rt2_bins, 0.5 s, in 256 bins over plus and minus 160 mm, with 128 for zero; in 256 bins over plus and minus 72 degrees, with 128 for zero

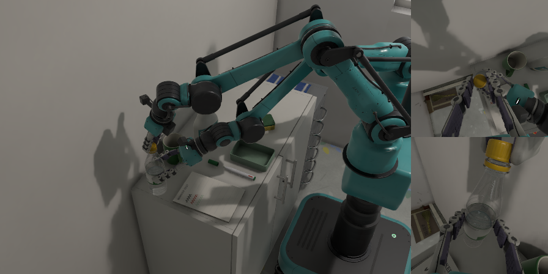R 660 488 899, 67 60 -44, 67 -74 0, 60. L 660 490 1032, 37 -5 -93, -12 -99 0, 30. Camera 18 1270 2029, 35 -62 -70, -88 -47 -3

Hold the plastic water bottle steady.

0 128 128 128 128 128 128 123 128 130 128 128 128 57 255
